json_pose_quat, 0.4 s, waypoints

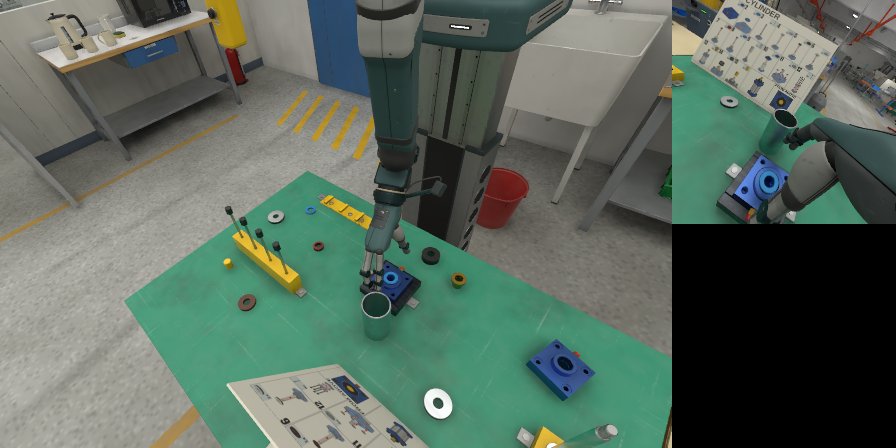R 431 175 87, -1 24 -97, 100 6 0, 96, tips 15 -12 123, 23 106 124, 6 106 126. Base. Camera 751 415 645, -43 -54 -72, -70 70 -11
{"arm": {"position": [0.431, 0.175, 0.087], "rotation": [0.088, -0.679, -0.724, -0.084], "gripper": 0.096, "thumb": [0.015, -0.012, 0.123], "index": [0.023, 0.106, 0.124], "middle": [0.006, 0.106, 0.126]}, "base": [0.000, 0.000, 0.000]}

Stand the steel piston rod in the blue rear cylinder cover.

{"arm": {"position": [0.436, 0.199, 0.140], "rotation": [0.089, -0.658, -0.744, -0.078], "gripper": 0.065, "thumb": [0.015, 0.009, 0.124], "index": [0.023, 0.085, 0.126], "middle": [0.007, 0.085, 0.126]}}
